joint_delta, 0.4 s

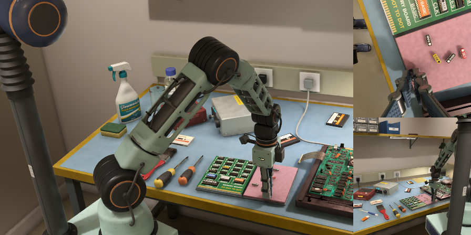R joints 30 43 22 102 -23 39 -97, 516 -110 859, 0 1 -100, 98 21 0, 7. Torso joints 378. Base. Camera -585 -769 1815, 65 60 -46, 63 -77 -10

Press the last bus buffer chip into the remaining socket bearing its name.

R503492504501504507497494 B500500500
